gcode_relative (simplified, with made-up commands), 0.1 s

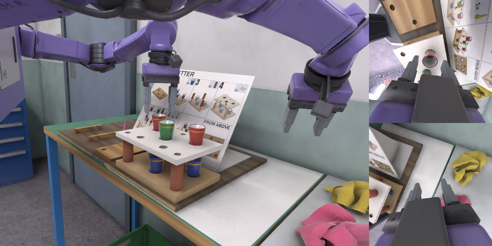R 697 -288 185, 33 45 -83, 80 -60 0, 52. L 470 -2 174, 0 0 -100, 99 -11 0, 60. Base. Camera 246 -637 307, 42 87 -25, 91 -42 6

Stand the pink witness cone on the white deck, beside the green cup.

T2 G91 G1 X-1.6 Y21.1 Z-2.3 A0.0 B0.0 C2.5 S56.7
